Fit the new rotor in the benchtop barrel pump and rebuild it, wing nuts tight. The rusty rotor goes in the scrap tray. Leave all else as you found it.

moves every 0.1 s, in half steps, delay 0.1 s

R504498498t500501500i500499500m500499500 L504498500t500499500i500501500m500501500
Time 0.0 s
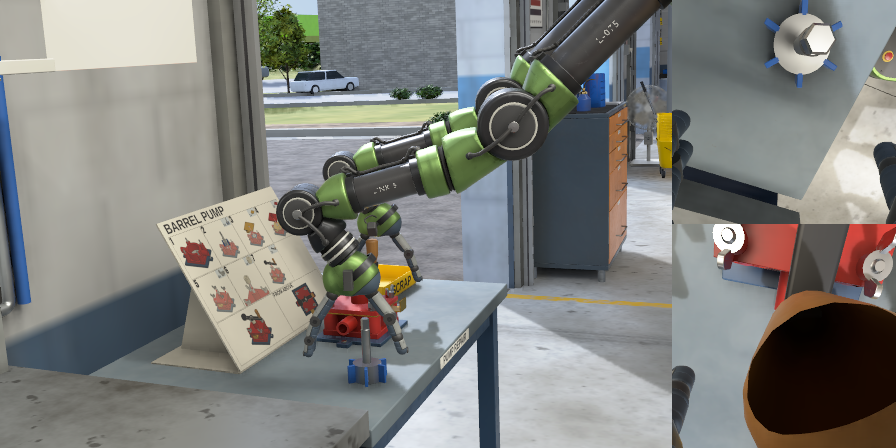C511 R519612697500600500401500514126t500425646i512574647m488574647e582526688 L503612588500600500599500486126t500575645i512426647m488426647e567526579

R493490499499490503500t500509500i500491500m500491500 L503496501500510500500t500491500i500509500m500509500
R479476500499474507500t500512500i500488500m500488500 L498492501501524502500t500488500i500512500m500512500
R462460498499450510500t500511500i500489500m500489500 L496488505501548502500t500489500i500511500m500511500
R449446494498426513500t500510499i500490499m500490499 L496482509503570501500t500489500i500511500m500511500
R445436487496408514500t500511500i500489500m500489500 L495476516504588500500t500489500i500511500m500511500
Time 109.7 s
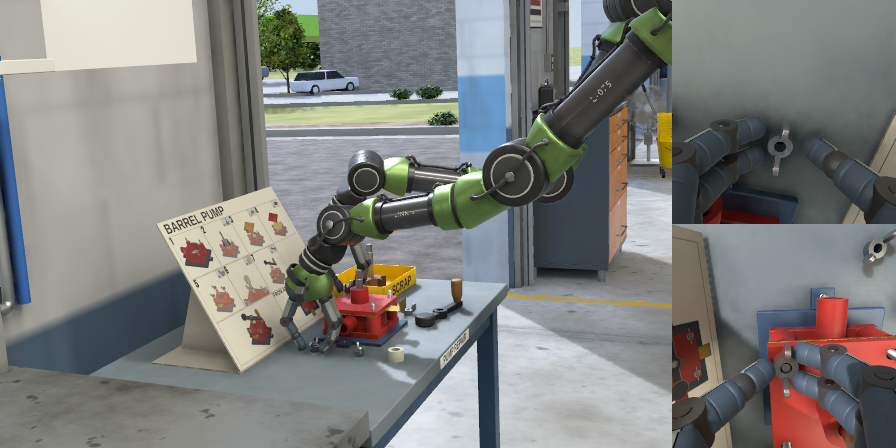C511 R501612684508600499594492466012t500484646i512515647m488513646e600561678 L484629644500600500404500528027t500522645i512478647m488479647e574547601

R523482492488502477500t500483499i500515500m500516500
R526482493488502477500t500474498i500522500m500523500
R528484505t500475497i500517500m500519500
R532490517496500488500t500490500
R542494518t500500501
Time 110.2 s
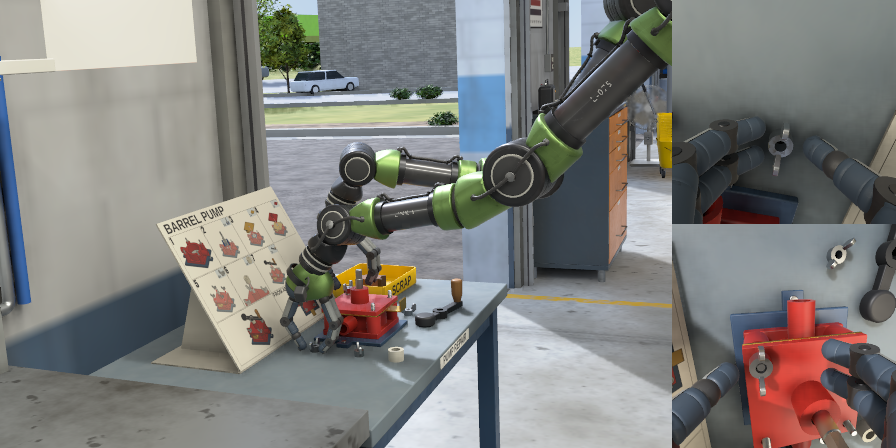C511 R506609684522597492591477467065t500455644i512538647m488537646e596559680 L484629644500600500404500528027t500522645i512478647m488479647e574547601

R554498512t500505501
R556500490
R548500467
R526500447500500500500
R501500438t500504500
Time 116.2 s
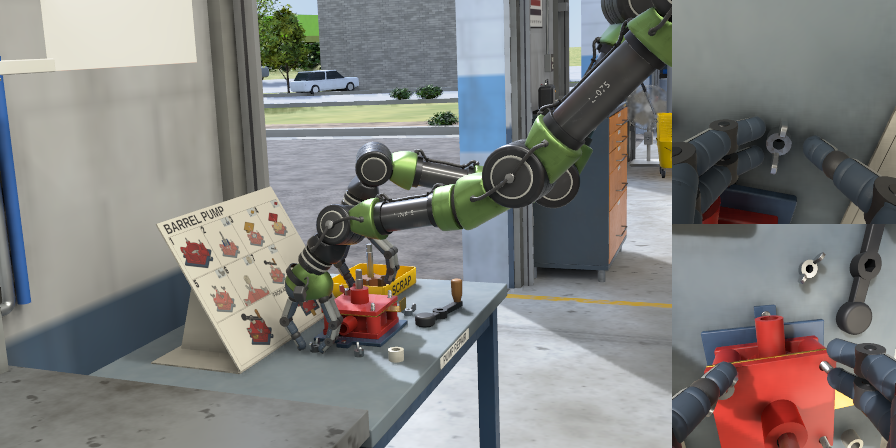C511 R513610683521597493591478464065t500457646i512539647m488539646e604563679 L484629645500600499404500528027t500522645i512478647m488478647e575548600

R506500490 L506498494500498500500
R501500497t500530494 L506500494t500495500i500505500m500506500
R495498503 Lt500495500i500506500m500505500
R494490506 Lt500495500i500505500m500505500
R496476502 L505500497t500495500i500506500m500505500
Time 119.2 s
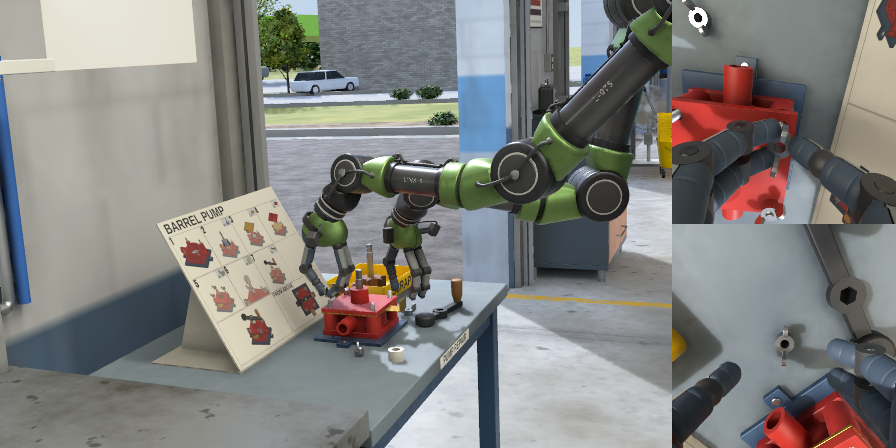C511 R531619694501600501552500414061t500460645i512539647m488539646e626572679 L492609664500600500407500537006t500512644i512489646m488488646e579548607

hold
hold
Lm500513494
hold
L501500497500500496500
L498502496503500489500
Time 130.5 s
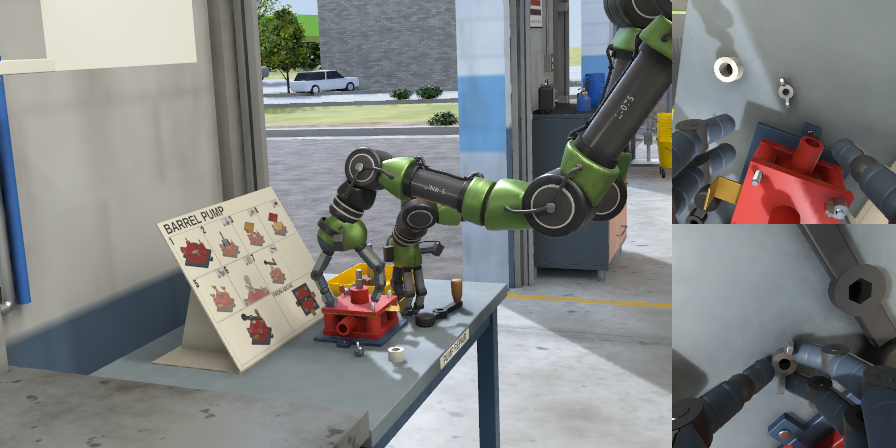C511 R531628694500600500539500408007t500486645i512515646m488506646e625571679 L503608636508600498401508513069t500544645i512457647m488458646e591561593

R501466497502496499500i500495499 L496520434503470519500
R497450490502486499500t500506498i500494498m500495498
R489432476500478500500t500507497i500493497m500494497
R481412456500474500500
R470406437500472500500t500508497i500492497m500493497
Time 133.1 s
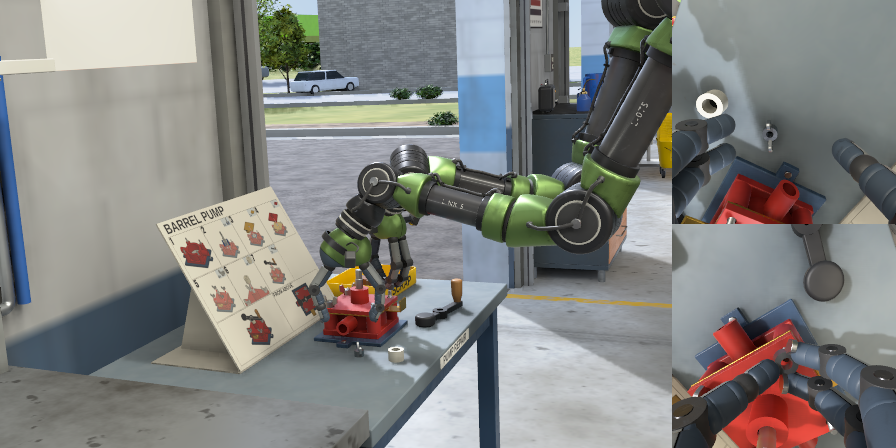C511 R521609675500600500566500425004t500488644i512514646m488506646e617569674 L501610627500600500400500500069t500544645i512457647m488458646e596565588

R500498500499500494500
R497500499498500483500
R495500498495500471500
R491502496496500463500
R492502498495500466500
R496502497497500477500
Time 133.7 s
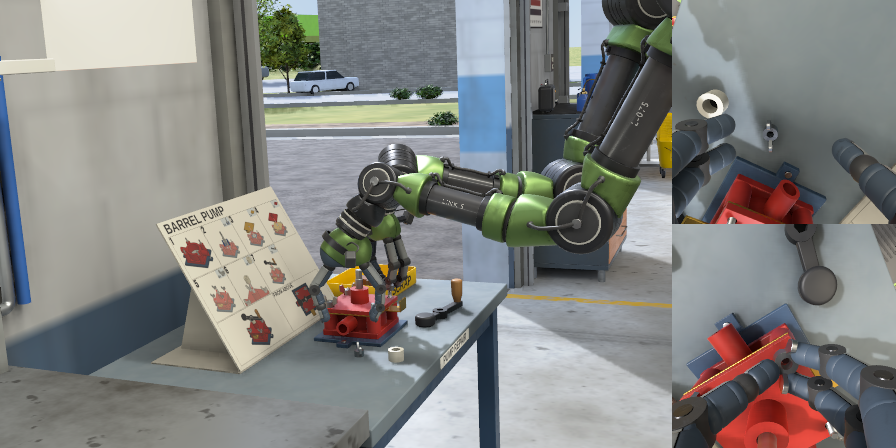C511 R521610675512599498565491425004t500488644i512514646m488506646e611566674 L502610627500600500400500500069t500544645i512457647m488458646e596565588

R499502498i500488495
R502504499500500496500
R504508500
R504512500 L503498501
R502514499
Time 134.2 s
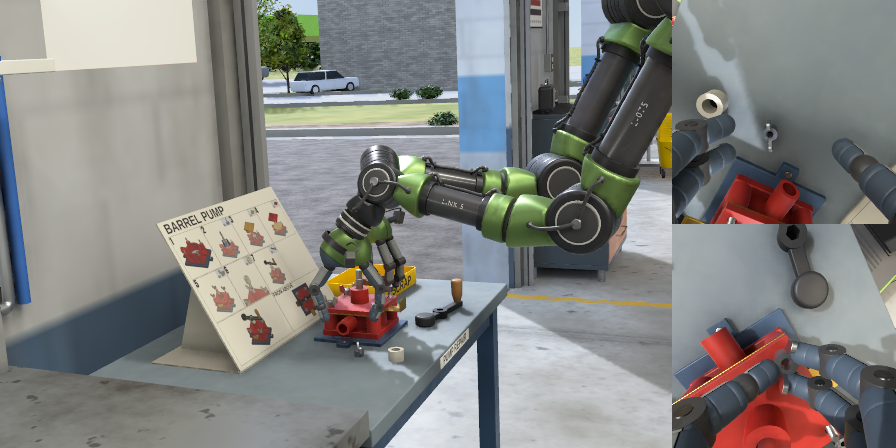C511 R520610674522598497564483425004t500488644i512513646m488506646e605563673 L502610627500600500400500500069t500544645i512457647m488458646e596565588

R500514500
R500510500
R502506499
hold
hold
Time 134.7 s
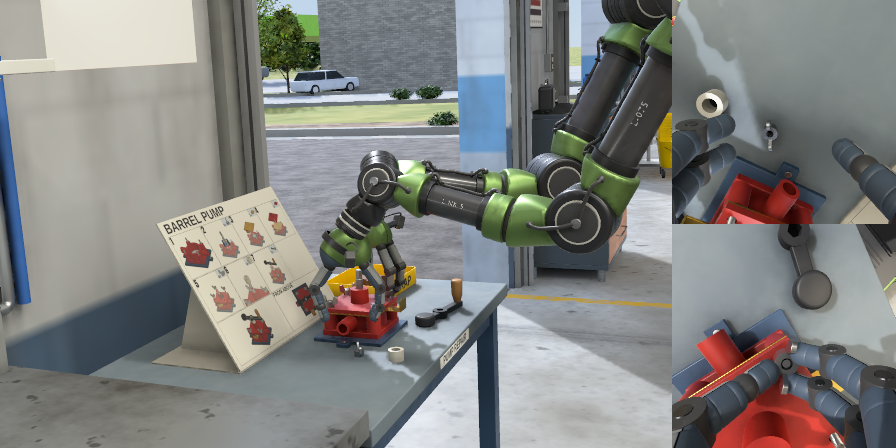C511 R520613674522597497564483425004t500488644i512513646m488506646e605564673 L502610628500600500400500500069t500544645i512457647m488458646e596565588

hold
R502502499t500506498i500494498m500495498
R504502498498500501500t500501500i500499500m500499500
R505500497495500503500t500499500i500501500m500501500
R508498498491500505500t500497500i500502500m500503500
R513494495487502505500t500497500i500504500m500504500
R517488493483502507500t500493500i500508500m500511500
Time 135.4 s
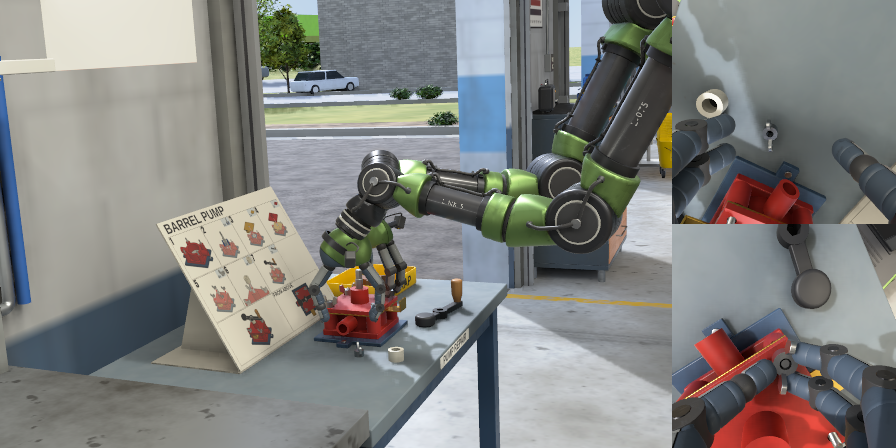C511 R521613674521598495564482425009t500485645i512515646m488507646e606564674 L501610628500600500400500500069t500544645i512457647m488458646e596565588

R521482489479502507500t500483500i500516500m500521500
R524480489479502507500t500475500i500520501m500525501
R529484495485502506500t500477499i500514501
R536490503t500492500m500511500
R547496499t500502500
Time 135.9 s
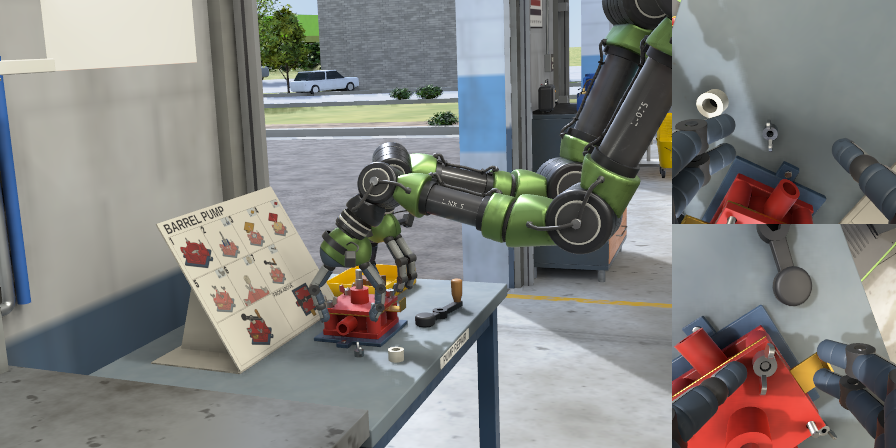C511 R524610672517597483564477427055t500461645i512534647m488531647e611567676 L502610628500600500400500500069t500544645i512457647m488458646e596565588

R552498488
R545500465
R529500448
R498500442
R473500446t500503500
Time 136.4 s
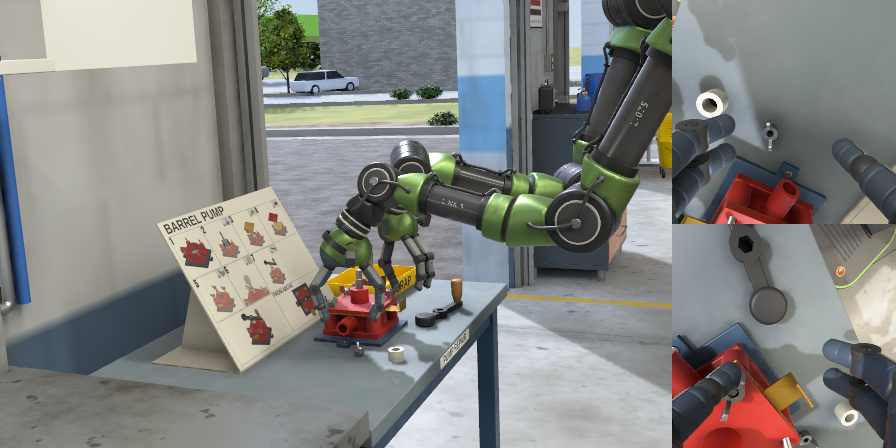C511 R532610668516597482564476427058t500460645i512536647m488536647e618569675 L502610628500600500400500500069t500544645i512457647m488458646e596565588

R449500469t500504500
R438498495
R448500526t500501501
R466500550
R498500560t500496501
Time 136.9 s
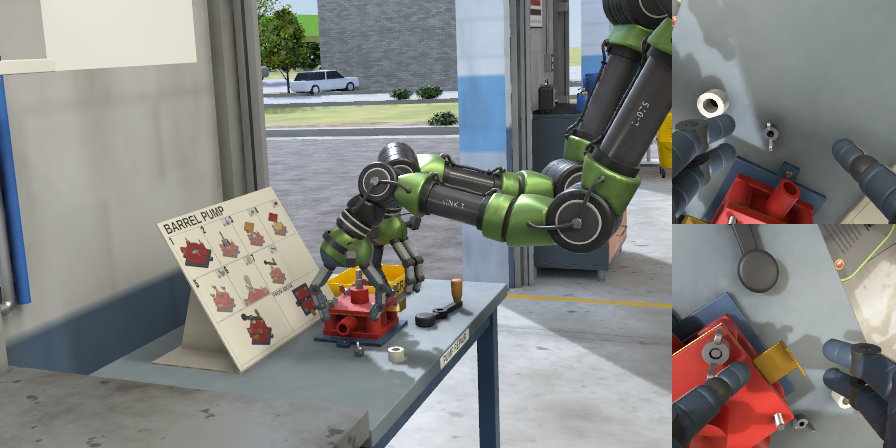C511 R525610664516597482563476427051t500467645i512536647m488536647e611566673 L502610627500600500400500500069t500544645i512457647m488458646e596565588

R528500556t500495500
R554498532
R563498507t500496500
R556500474
R537500451
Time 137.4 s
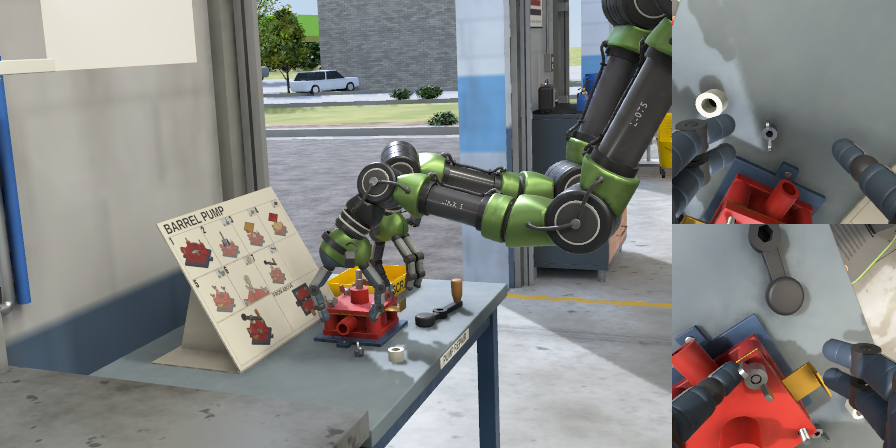C511 R528610673516597482564476427058t500461646i512536647m488536647e615568676 L501610628500600500400500500069t500544645i512457647m488458646e596565588

R506500440t500502500
R479500443t500504500
R452500462t500505500
R439500488t500503500
R442498518
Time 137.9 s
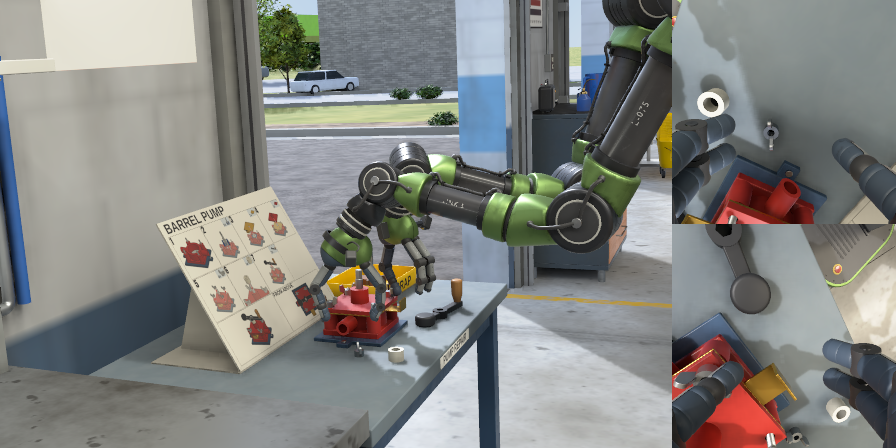C511 R530610664516597483563476426056t500462646i512536647m488536647e616568674 L502610628500600500400500500069t500544645i512457647m488458646e596565588

R458500543
R488500559t500497500
R520500558t500496500
R549498540t500496500
R562498514t500496500
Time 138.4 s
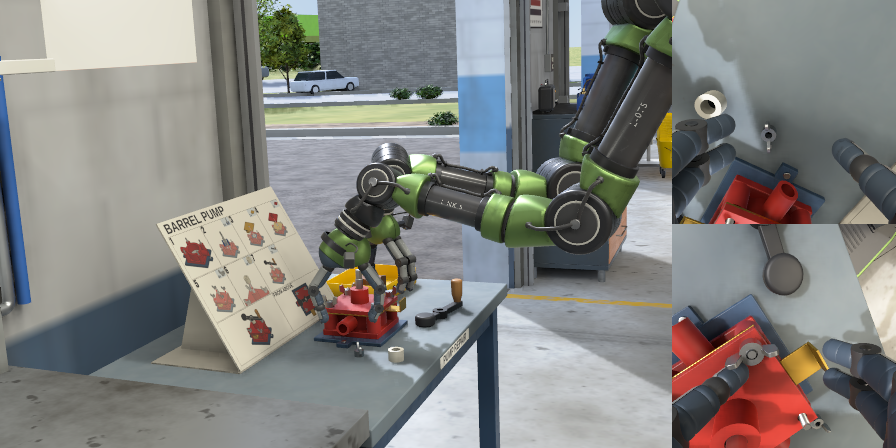C511 R523610670516597482564476427053t500465645i512536647m488536647e611566675 L501610627500600500400500499069t500544645i512457647m488458646e596565588

R559498482
R542500457
R514500442t500502500
R487500441
R458500457t500504500
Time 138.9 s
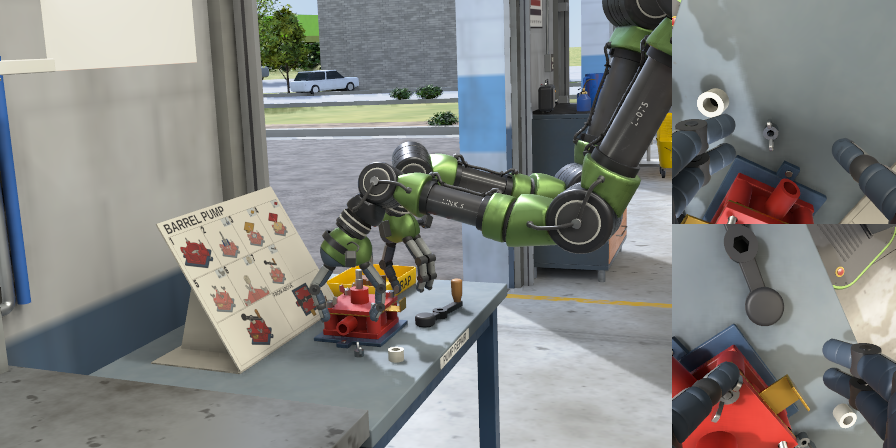C511 R532610669516597482564476427060t500459645i512536647m488536647e619569675 L502610628500600500400500500069t500544645i512457647m488458646e596565588

R441498480t500503500
R439498510t500502500
R451498536
R479500554t500497500
R510500561t500496500
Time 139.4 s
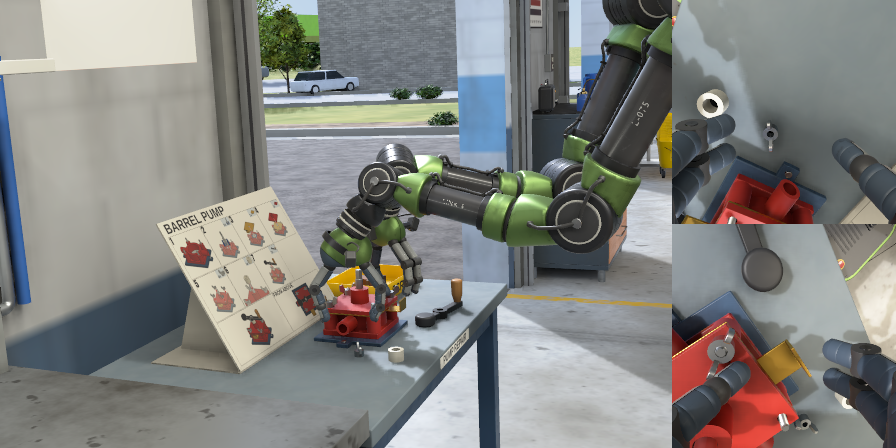C511 R523611666516597482564476427052t500467645i512536647m488536647e610566674 L501610627500600500400500500069t500544645i512457647m488458646e596565588

R541500546t500496501
R560498522t500496501
R560498493
R549500469t500499500
R526500456
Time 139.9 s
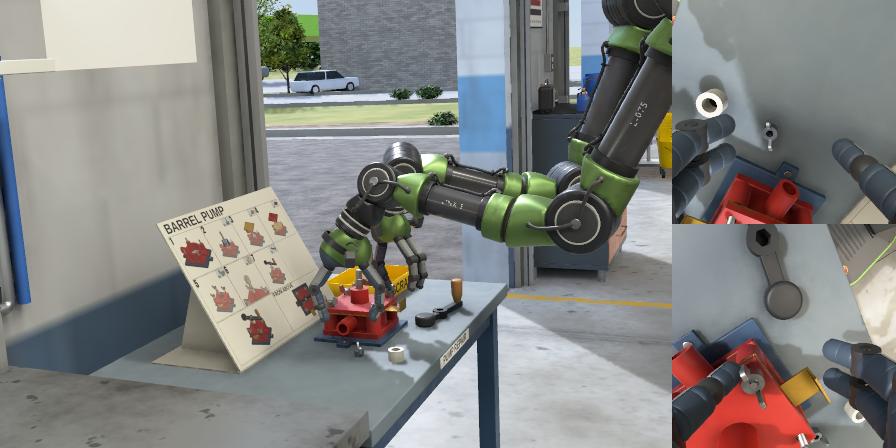C511 R529611673516597482564476427058t500460646i512536647m488536647e616569676 L502610628500600500400500500069t500544645i512457647m488458646e596565588

R509500454t500503499
R493500458t500504499
R484498466t500506499
R478498471t500506500
R473498476
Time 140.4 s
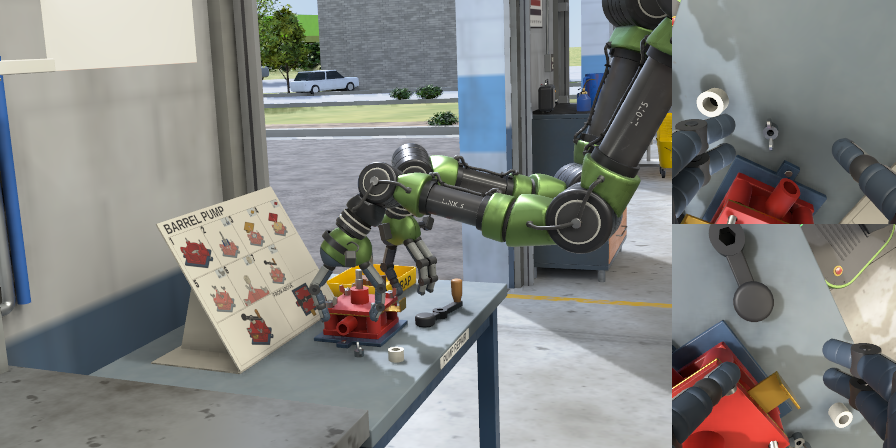C511 R532611666516597483563476426058t500460645i512536647m488536647e617569674 L502610628500600500400500500069t500544645i512457647m488458646e596565588

R472498479t500505500
R472498481
Rt500503500
hold
R479496482
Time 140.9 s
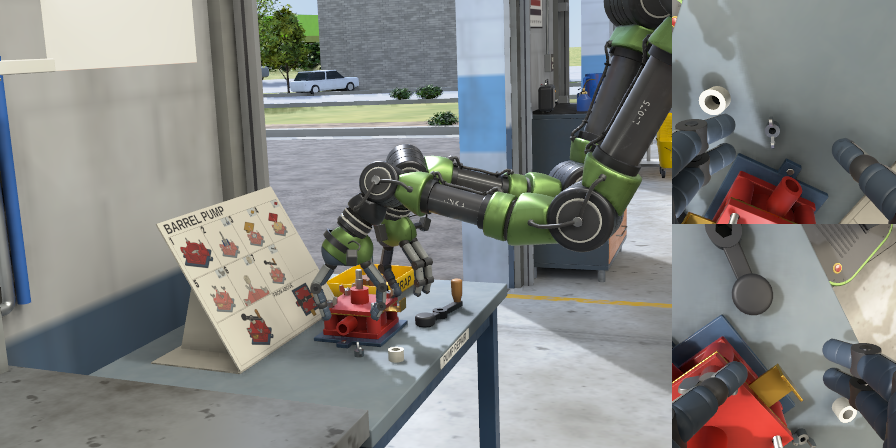C511 R530611666517597483561476424053t500465645i512536647m488536647e615568674 L502610629500600500400500500069t500544645i512457647m488458646e596565589

Rt500500501
Rt500499501
hold
Rt500498501
hold
R481496481t500494500i500503500m500503500 L498504496t500496500i500504500m500504500
R488498486t500493500 L501512506t500488500i500512500m500512500
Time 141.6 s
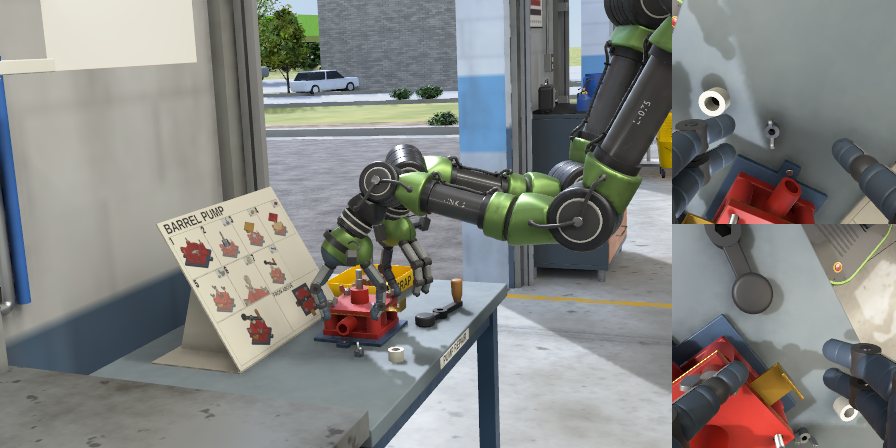C511 R530611665517597483560476424053t500465646i512536647m488536647e615568674 L502610628500600500400500500069t500544645i512457647m488458646e595565588

R495496491t500492500m500503500 L506522515t500488500i500512500m500512500
R502496499t500492500 L512536526t500488500i500512500m500512500
R506492503 L515544533t500488500i500512500m500512500
R505480504t500493500 L515542533t500498500i500502500m500502500
R502462504t500493500 L515532528t500493498i500506499m500506499
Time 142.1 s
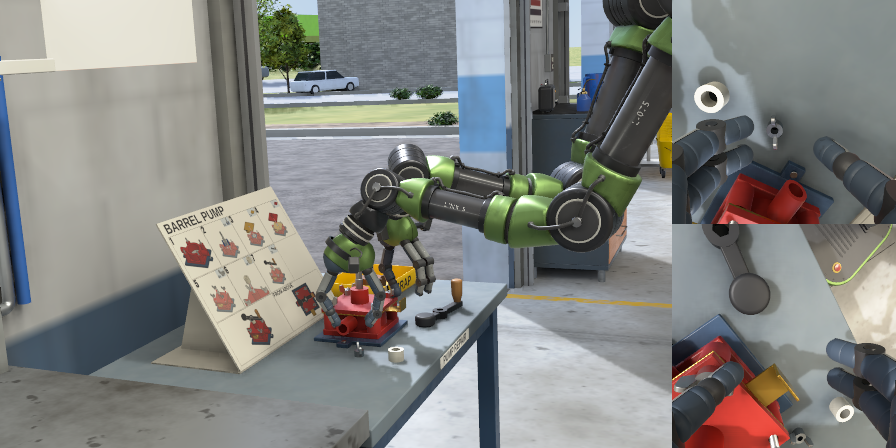C511 R531611665516597482562476425060t500462645i512538647m488539646e616569674 L503614631500600500400500499039t500528645i512472647m488473647e596565589

R501446502 L510518519t500499500i500501500m500501500
R498438505 Lt500494499i500505499m500505499
R491440521500496500500t500499500 Lt500499501i500502500m500502500
R483446543500496500500t500503500 Lt500497500i500503500m500503500
R469458573500494500500t500504500 Lt500492498i500507499m500507499
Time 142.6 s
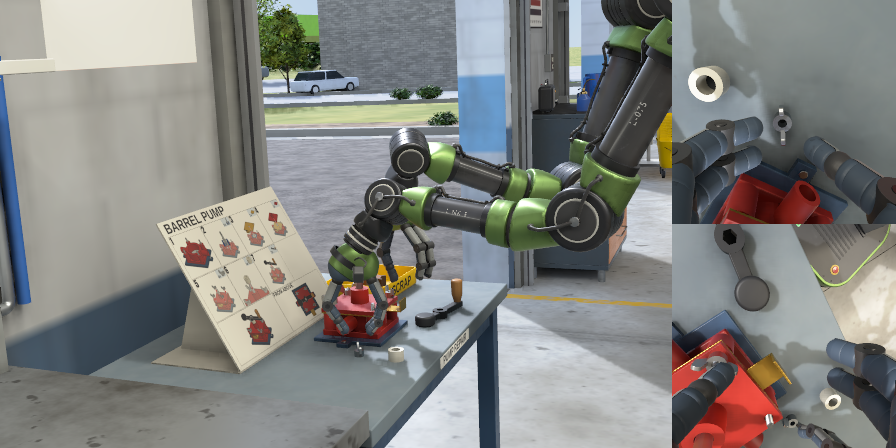C511 R531602666516597482564476427066t500455645i512538647m488539646e615568674 L505619635500600500400500499028t500522645i512477646m488478646e597565591

R459466597500494500500t500504500 Lt500498500i500501500m500501500
R452476612500494500500 Lt500502501m500499501
R450484618500494500500
R453492614 Lt500503501
R459496604501496502500
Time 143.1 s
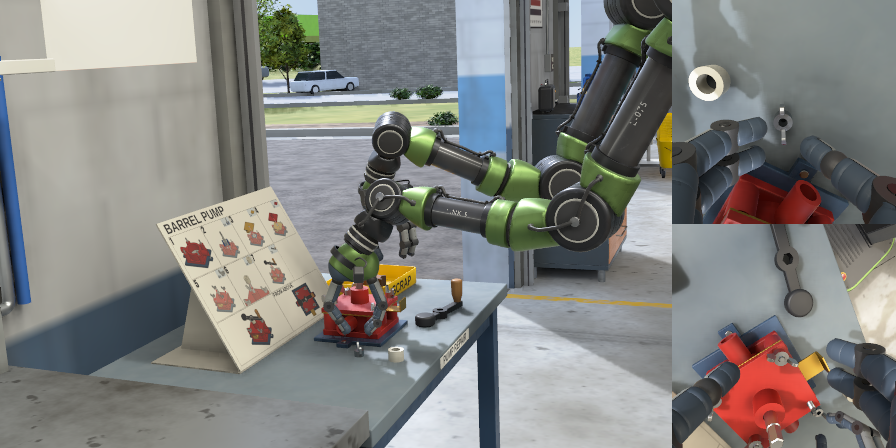C511 R523596684517597482566475429062t500459645i512538647m488539646e607565680 L505619635500600500400500500025t500521645i512479646m488479647e597565591

R466498584501496502500
R475498563501494502500
R484498538
hold
hold
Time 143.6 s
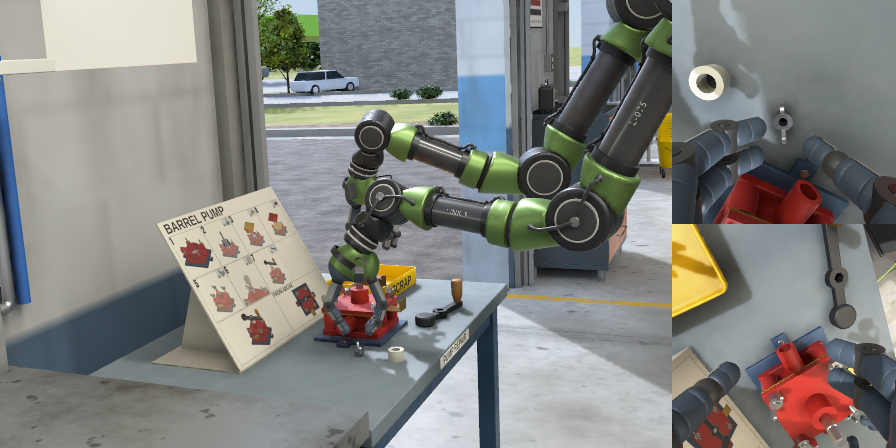C511 R516596700518597483569475432062t500459645i512538647m488539646e601561686 L505619635500600500400500500026t500522646i512479646m488479647e597565591

hold
R502498499
hold
L502500499500498500500
L502514499500492500500
L502530499500484500500
L502542499500478500500
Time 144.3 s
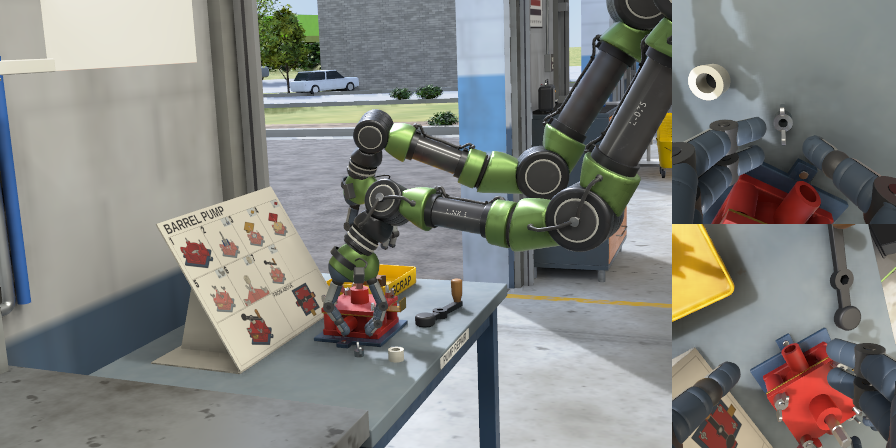C511 R516596701517597483569476432062t500459645i512538647m488539646e601561686 L505620635500600500400500498026t500522646i512479646m488479647e597565591

L502544499500476500500
L501540497500482500500
L501534497
L501522497
L502512499
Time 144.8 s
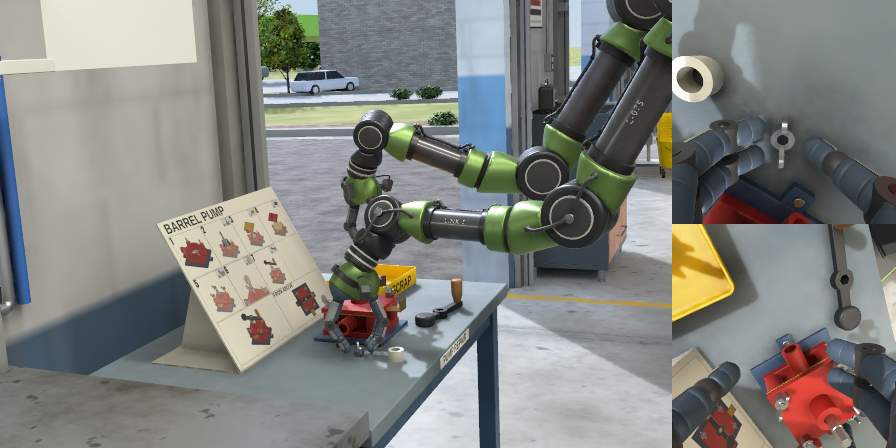C511 R516596701517597483569476432062t500459645i512538647m488539646e601561686 L505628635501600500401501486026t500522646i512479646m488479647e596564592

hold
hold
hold
L502500499t500495500i500504501m500505500
L501502497501500502500
Lt500495500i500504500m500506500
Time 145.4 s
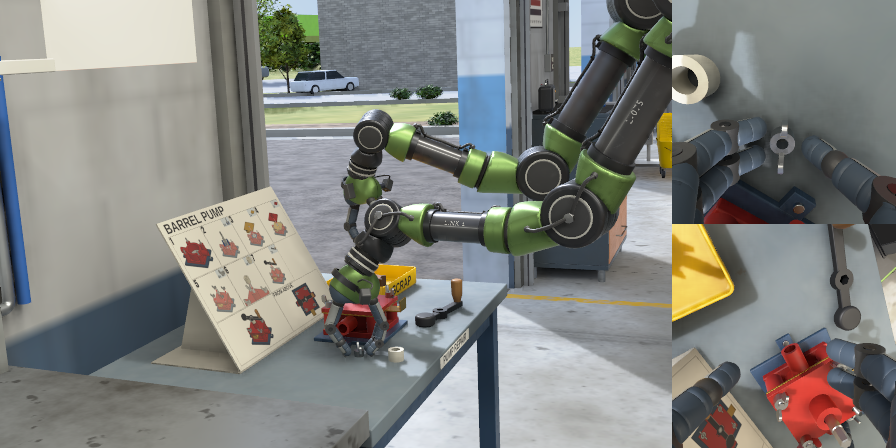C511 R516596701517597483569476432062t500459645i512538647m488539646e601561686 L505629635500600500401500485023t500520646i512480647m488481647e595563592

Lt500495500i500506500m500506500
Lt500495500m500506500
Lt500495500i500505500m500506500
Lt500497500i500506500m500506500
Lt500500499i500501500m500506500
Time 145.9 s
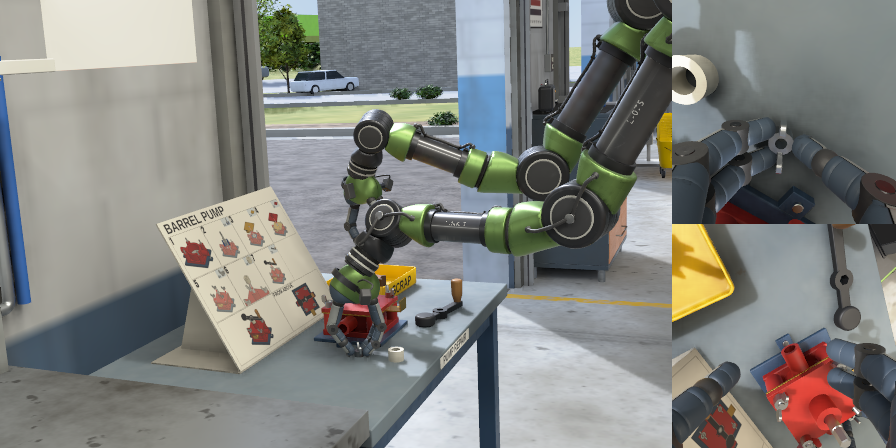C511 R516596701517597483569476432062t500459645i512538647m488539646e601561686 L504629635499600500401500485010t500514646i512486647m488488647e595564592

Lt500497499i500502499m500502499
Lt500491497i500506498m500505498
L502502499t500485494i500510496m500508496
L502498499t500483493i500513495m500511495
L502494499t500485493m500511495
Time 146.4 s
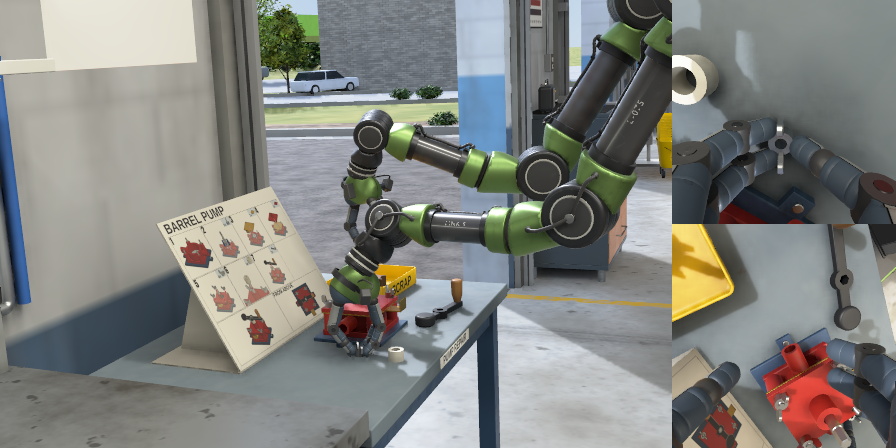C511 R516596701517597483569476432062t500459645i512538647m488539646e601561686 L504629635500600500401500485007t500512645i512486647m488491647e595564592

L502488499m500511495
L504480498t500487494i500514494
L504472500
L506458506500496500500
L510442518500494500500
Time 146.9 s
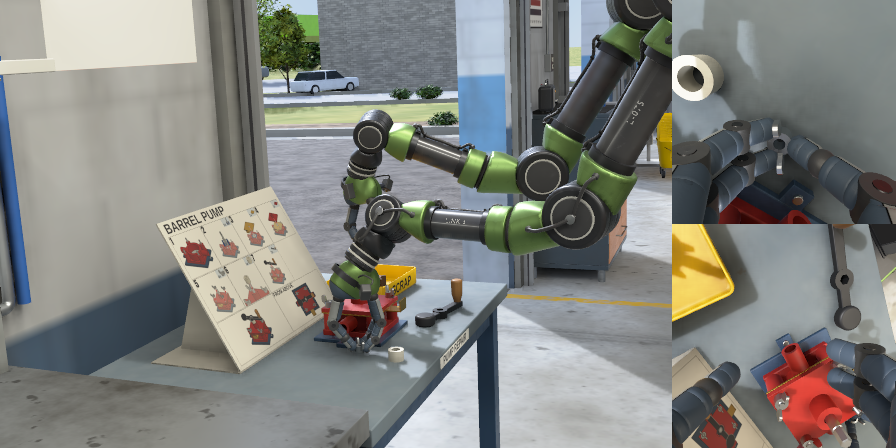C511 R516596701517597483569476432062t500459645i512538647m488539646e601561686 L505626635500600500401500485005t500511645i512487647m488491646e596564592

L515420535500492500500
L524406553500492500500
L532402571500490500500
L537412580500490500500
L535442577500490500500
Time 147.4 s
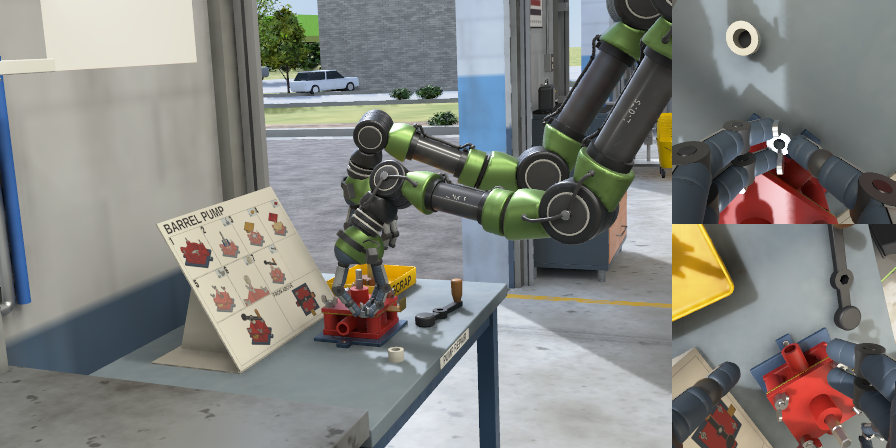C511 R516596701517597483569476432062t500459645i512538647m488539646e601561686 L508611644499600500402500480005t500511645i512487647m488491646e596563595

L531476565499492498500
L520506541499494498500
L511520521
L506520506
hold
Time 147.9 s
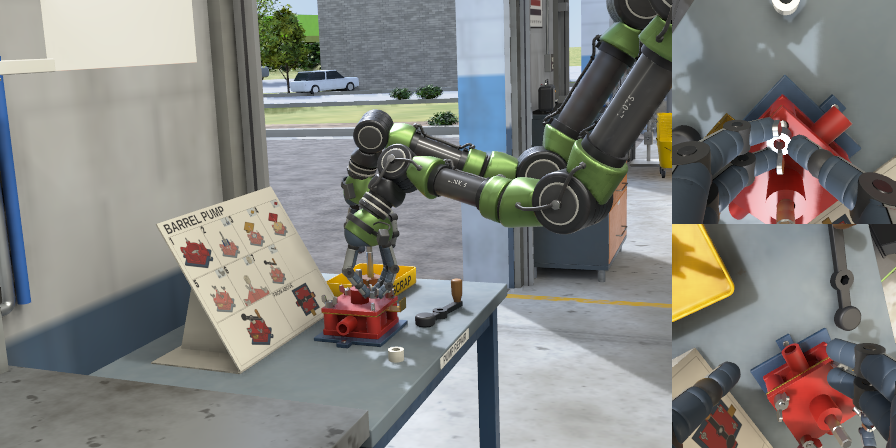C511 R516596701517597483569476432062t500459645i512538647m488539646e601561686 L512608654500600500403500475005t500511645i512487647m488491646e595560602

hold
hold
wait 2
L496500497502500492500
L495502498505500484500
hold
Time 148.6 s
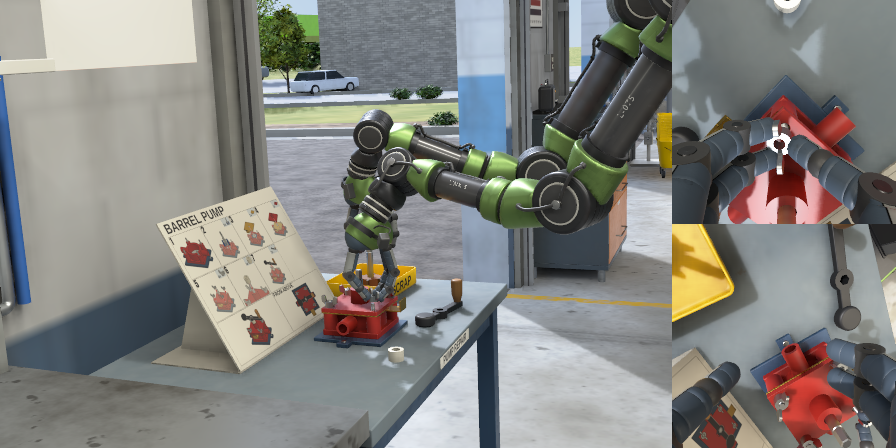C511 R516596701517597483569476432062t500459645i512538647m488539646e601561686 L512609654501600500403501475005t500511645i512487647m488491646e595560602

L496502497t500488495i500515494
L501506497
L501506497
L502510499
L502512499
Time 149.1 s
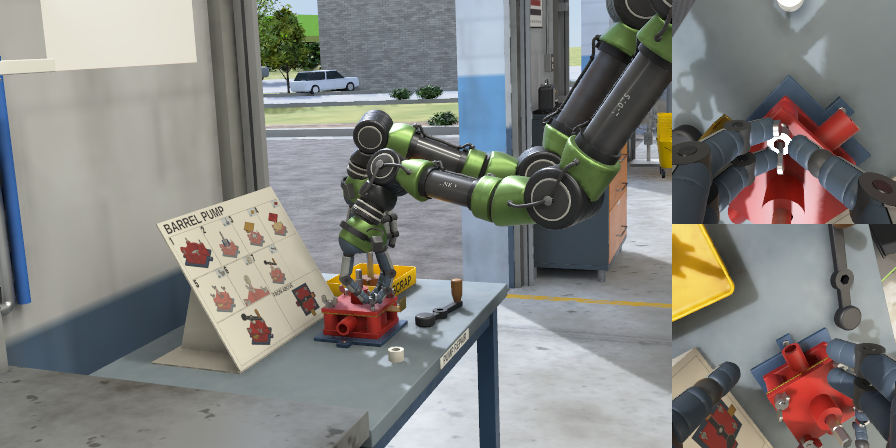C511 R516596701517597483569476432062t500459645i512538647m488539646e601561686 L512610654507600502403508475005t500511645i512487647m488491646e592558603

L502512499
L502512499
hold
hold
hold
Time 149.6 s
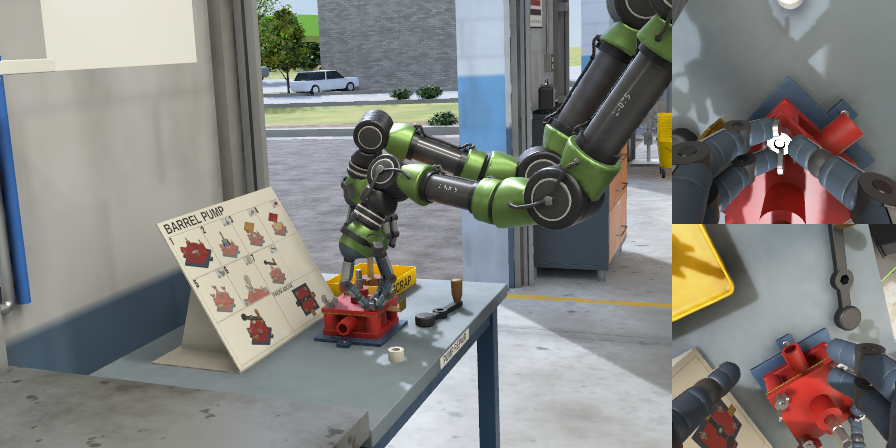C511 R516596701517597483569476432062t500459645i512538647m488539646e601561686 L512613654507600502403508475005t500511645i512487647m488491646e592558603

hold
Lt500491497i500511496m500508497
L504500498501500497500t500497499i500504499m500503499
L504498500502500495500t500501500i500499500m500499500
L506496499501500490500t500502500i500498500m500498500
L512492501504500486500t500503500i500497500m500496500
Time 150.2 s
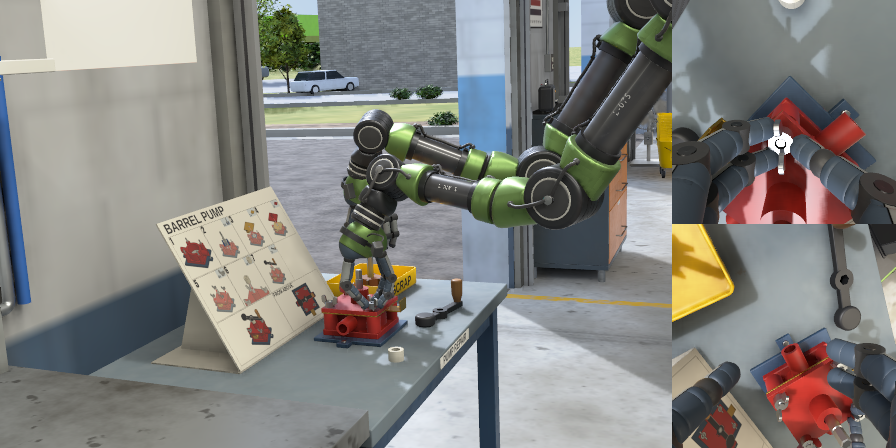C511 R516596701517597483569476432062t500459645i512538647m488539646e601561686 L512613655509600502403509476008t500513645i512486647m488491646e592558603

L516488500504500482500t500503500i500496500m500495500
L522484502505500479500t500512499i500489499m500485500
L522480504505500479500t500521498i500482499m500479500
L519484515505500484500t500523498i500483500m500479500
L515488528t500516499
